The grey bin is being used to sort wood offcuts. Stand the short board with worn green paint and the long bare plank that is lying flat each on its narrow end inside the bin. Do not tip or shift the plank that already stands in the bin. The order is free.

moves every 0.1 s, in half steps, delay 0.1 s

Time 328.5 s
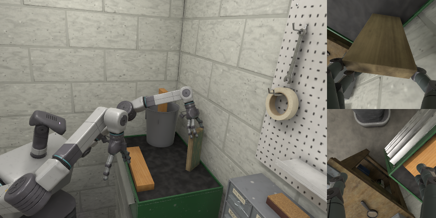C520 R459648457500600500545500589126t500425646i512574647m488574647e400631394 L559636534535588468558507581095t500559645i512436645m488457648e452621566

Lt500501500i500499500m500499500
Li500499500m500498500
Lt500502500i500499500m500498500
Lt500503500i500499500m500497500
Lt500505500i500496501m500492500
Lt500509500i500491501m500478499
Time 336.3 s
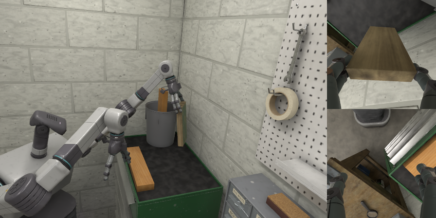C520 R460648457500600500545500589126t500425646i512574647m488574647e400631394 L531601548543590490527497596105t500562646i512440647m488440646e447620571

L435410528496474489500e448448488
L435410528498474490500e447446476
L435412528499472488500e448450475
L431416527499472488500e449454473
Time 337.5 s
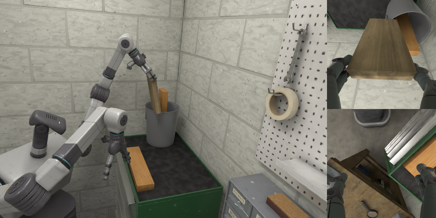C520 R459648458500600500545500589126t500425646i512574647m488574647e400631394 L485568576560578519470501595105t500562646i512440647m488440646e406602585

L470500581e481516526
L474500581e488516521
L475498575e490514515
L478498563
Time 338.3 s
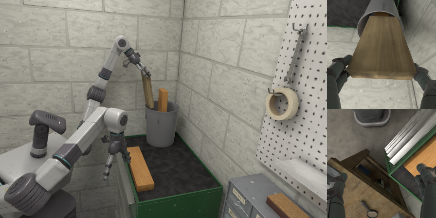C520 R459648458500600500545500589126t500425646i512574647m488574647e400631394 L476570603560577520468501595105t500562646i512440647m488440646e398608594

hold
hold
hold
L495494497
L495492496
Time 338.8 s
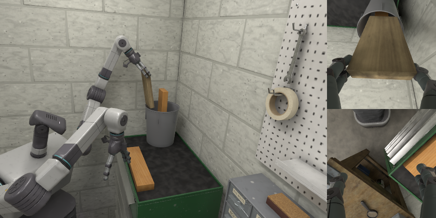C520 R459648457500600500545500589126t500425646i512574647m488574647e400631394 L476569603560577520467501595105t500562646i512440647m488440646e398608593

hold
hold
hold
L511494505500502500500
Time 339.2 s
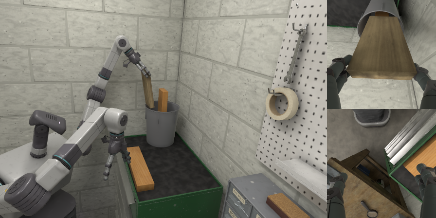C520 R460648457500600500545500589126t500425646i512574647m488574647e400631394 L476569603560577520468501595105t500562646i512440647m488440646e399607593

L527496513500504500500
L538510514501504503500
L540530515500504504500
L531556513497502505500
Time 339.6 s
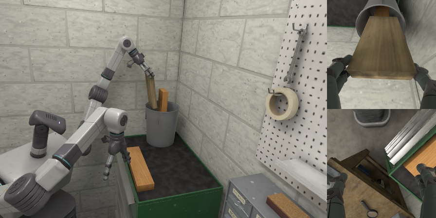C520 R460648457500600500545500589126t500425646i512574647m488574647e400631394 L483571606559579519470500595105t500562646i512440647m488440646e402607592

L520578510497500507500
L514584507497500510500e497548547
L513584504497500510500e487538536
L513582502496500509500e480530528
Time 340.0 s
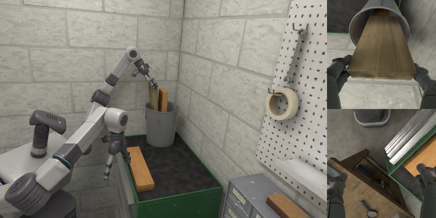C520 R459648458500600500545500589126t500425646i512574647m488574647e400631394 L490592608553583517470500595105t500562646i512440647m488440646e402618603

L513580502497500507500e478526523
L512578503497500507500e486528524
L512578503497502507500e488526521
L509564504497502505500e493520514
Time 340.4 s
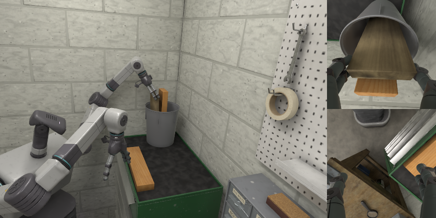C520 R459648457500600500545500589126t500425646i512574647m488574647e400631393 L493608609549586514470501595105t500562646i512440647m488440646e398623607

L504544502500500504500e502518510
L499518497
L496502498499500502500
L494492499
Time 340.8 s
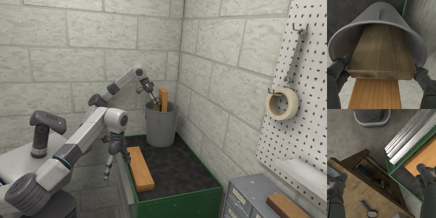C520 R460648457500600500545500589126t500425646i512574647m488574647e400632393 L495618609546587514471500596105t500562646i512440647m488440646e396627610

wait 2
L496494498
hold
L496494498
hold
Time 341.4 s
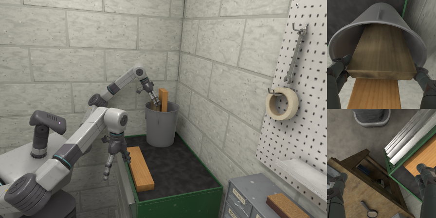C520 R460648457500600500545500589126t500425646i512574647m488574647e400632394 L495618609546588514471501596105t500562646i512440647m488440646e396627610

L496494498
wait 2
Le496488494
Le481470484
Le470458474
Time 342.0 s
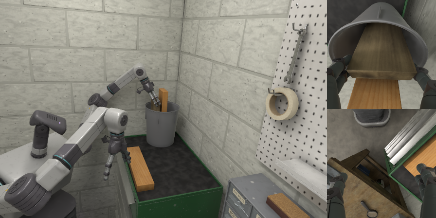C520 R460648458500600500545500589126t500425646i512574647m488574647e400631394 L495618609546588513471501596105t500562646i512440647m488440646e396626610

Le471454468
Le475454465
Le476454462
Le480454459
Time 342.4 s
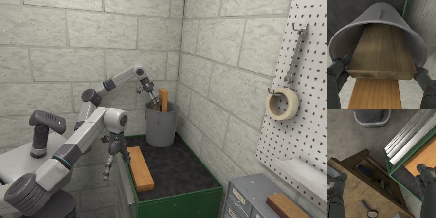C520 R459648457500600500545500589126t500425646i512574647m488574647e400631393 L495618609546588514471501596105t500562646i512440647m488440646e386614601

Le489468468
hold
hold
hold
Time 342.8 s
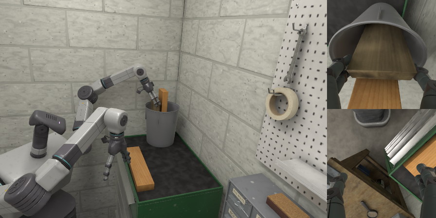C520 R459648457500600500545500589126t500425646i512574647m488574647e400631394 L495618609546588514471501596105t500562646i512440647m488440646e384610597

hold
L496514498e506514514
L498534499e507532532
L502548501498500499500e510548543
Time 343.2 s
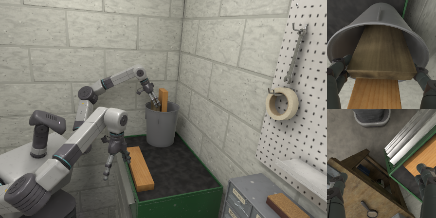C520 R459648457500600500545500589126t500425646i512574647m488574647e400631394 L495622609546588514471501596105t500562646i512440647m488440646e384614601

L502552501e514556545
L500546500e517552539
L498532499e515542529
L495522497e514532522
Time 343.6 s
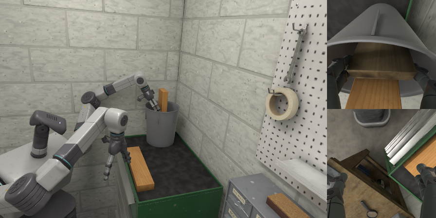C520 R460648458500600500545500589126t500425646i512574647m488574647e400631394 L496633610546588513471502596105t500562646i512440647m488440646e385625609

L495518496e512524517
hold
L496500498
hold
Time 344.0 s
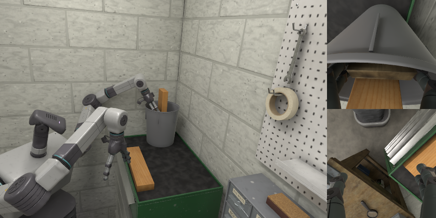C520 R459648457500600500545500589126t500425646i512574647m488574647e400631393 L496636610546588513471502596105t500562646i512440647m488440646e386629612

hold
Lt500488501i500512501m500511501
Lt500496501i500504501m500504501
L496496500t500501500i500499500m500499500
Lt500501500
Lt500501500i500498500m500498500
Lt500502500i500498500m500498500
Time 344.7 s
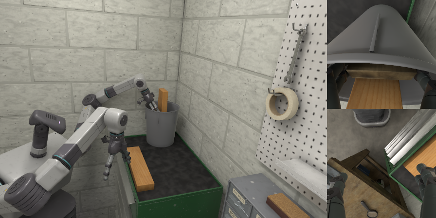C520 R459648457500600500545500589126t500425646i512574647m488574647e400631394 L496636610546588513471501596109t500564646i512438647m488438646e386629612

Lt500506500i500494500m500493500
Li500494500m500492500
Lm500494500
Lm500499500
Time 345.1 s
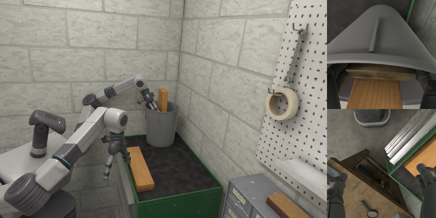C520 R459648457500600500545500589126t500425646i512574647m488574647e400631394 L496636610546588513470501596120t500569646i512432647m488432646e386629612

L496494498
L496480498
L494462499
L492446498
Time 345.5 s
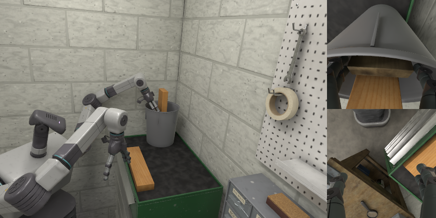C520 R460648457500600500545500589126t500425646i512574647m488574647e400631394 L496632610546588513470502596123t500570646i512431647m488431646e387627611

L491436496
L481424489
L473416478
L469426445
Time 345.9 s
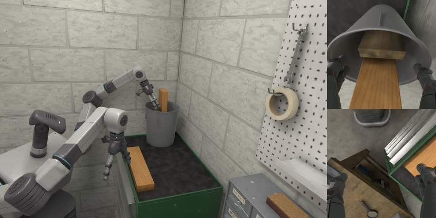C520 R460648457500600500545500589126t500425646i512574647m488574647e400631393 L493619608546588513470502596123t500570646i512431647m488431646e388622607

L470446410500504500500e510476478
L477476391502516505500e524492492
L488504387505526509500e527496495
L496524385505536512500
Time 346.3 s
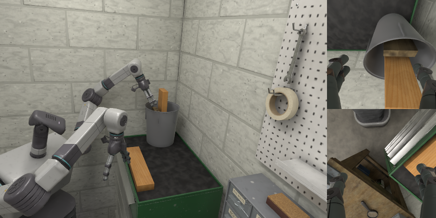C520 R459648457500600500545500589126t500425646i512574647m488574647e400632394 L488611588545589510478500598123t500570646i512431647m488431646e389616603

L496538385506542514500
L496542385506544514500
L498542386506544514500
L500544386506544514500
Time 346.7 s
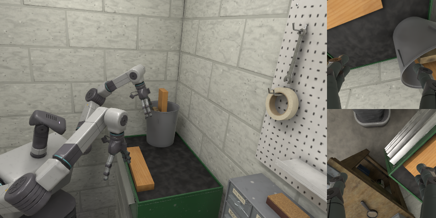C520 R459648457500600500545500589126t500425646i512574647m488574647e400631394 L488621560536593502513493599123t500570646i512431647m488431646e397614600

L500546386506544514500
L499548388506542514500
L498550390506542514500
L499554388505544513500
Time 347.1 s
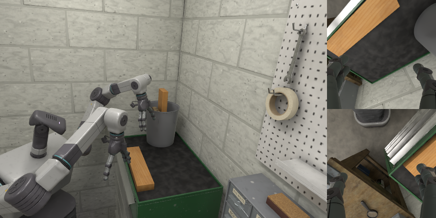C520 R460648457500600500545500589126t500425646i512574647m488574647e400631394 L488631539527596498541490591123t500570646i512431647m488431646e404612596

L500554391505542513500
L500558391505542513500e579496456
L500556395505540513500e582504455
L501560398505538513500e585508448
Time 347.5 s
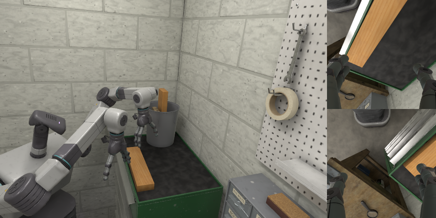C520 R459648457500600500545500589126t500425646i512574647m488574647e400631394 L488644514515599496569492572123t500570646i512431647m488431646e417608588

L499560397505538512500e583510438
L499562397505540512500e586516433
L499566402505538512500e588528434
L499574424502528510500e570528447
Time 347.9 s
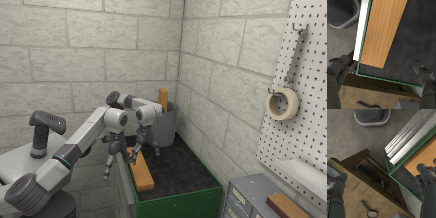C520 R459648457500600500545500589126t500425646i512574647m488574647e400631394 L489658492504600499587497549123t500570646i512431647m488431646e435610575

L499580448501520507500e555532464
L496564476e542534487
L495548491e529528496
L496522498500500500500
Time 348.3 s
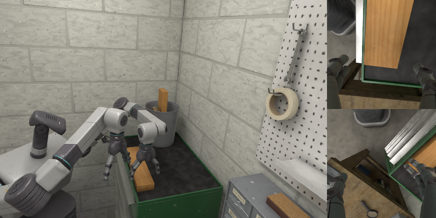C520 R460648458500600500545500589126t500425646i512574647m488574647e400631394 L489675482500600500593500538123t500570646i512431647m488431646e448618568

hold
hold
hold
L497498501
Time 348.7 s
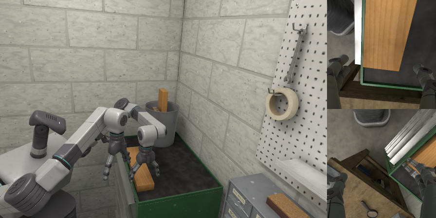C520 R459648457500600500545500589126t500425646i512574647m488574647e400631394 L489676482500600500593500538123t500570646i512431647m488431646e448618568

R496492500 L497500501
R493482501e497488507 Le503492493
R493472501e494476508 L496498498e503480493
R493466501499500497500e491470509 Le502472492
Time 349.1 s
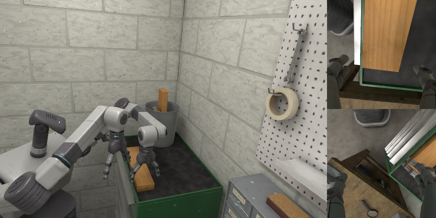C520 R459646457500600500545500589126t500425646i512574647m488574647e400630394 L489676483499600500593500538123t500570646i512431647m488431646e448618568

R494466499e492470512 Le503470490
R496466498e492470512 L498504499e503468488
R499460497e490462515 Le502464487
R498462499e490464515 L498500499e502466487
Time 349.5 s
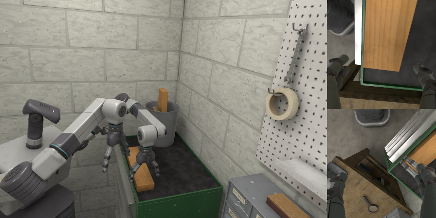C520 R459636458501600500545500589126t500425646i512574647m488574647e396620397 L489676482500600500593500538123t500570646i512431647m488431646e447608567

R498464499e493466514 Le501468489
R498466499e493470514 L498496499e501472489
R499472497e494474513 Le503476490
R499478497e497480512 L496496498e502482492
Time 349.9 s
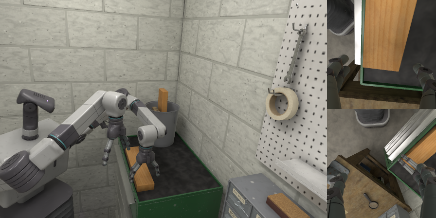C520 R459630458501600500545500589126t500425646i512574647m488574647e394614399 L489676483499600500593500538123t500570646i512431647m488431646e446603566

R499484497502500501500e498488508 L496494498e501486494
R499494497 Le503496495
R499496497500500500500
hold
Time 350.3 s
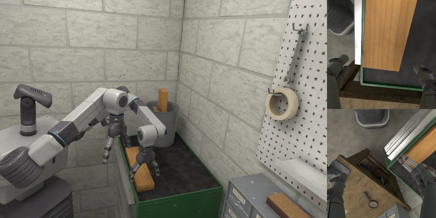C520 R460628457500600500545500589126t500425646i512574647m488574647e394611400 L489676482499600500593500538123t500570646i512431647m488431646e446600565

hold
hold
L496496500498502499500t500499500i500501500m500501500
L497506501498508499500t500493500i500506500m500506500
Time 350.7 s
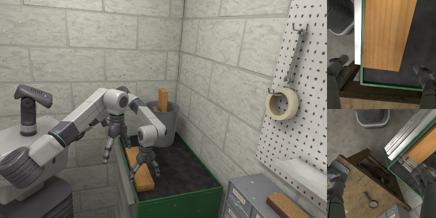C520 R460628457500600500545500589126t500425646i512574647m488574647e394611400 L489676482500600500593501537122t500570646i512431647m488431646e446600566

R496496498 L496516503500512500500t500490500i500511500e514522503
L496526503501510498500t500494500i500505500m500505500e521532503
L499534502501506498500t500499500i500504500m500505500e518528500
L504530502500502500500t500501500i500502500m500505500
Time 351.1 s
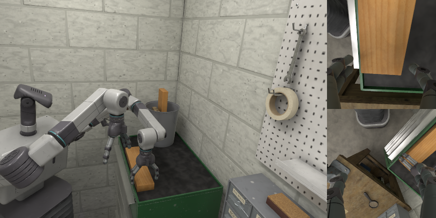C520 R460628457500600500545500589126t500425646i512574647m488574647e394611400 L489682483500600500595500531107t500562646i512439647m488438646e449604567

L507524503500496500500t500499500
L514510507500492500500t500497500
L521502508500490500500t500498500i500502500m500503500
L517508506500492500500t500493501i500507501m500508501
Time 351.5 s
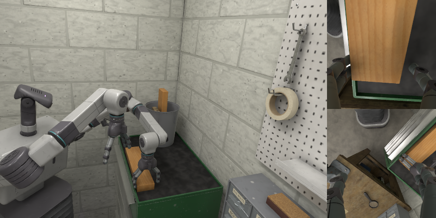C520 R460628457500600500545500589126t500425646i512574647m488574647e394611400 L492686484499600500594501534104t500561646i512440647m488440646e450606567

L510516503501494498500t500488501i500512501m500514501
L504514502t500487501i500513501m500514501
Lt500504499i500498500m500498500
Li500493499m500493500
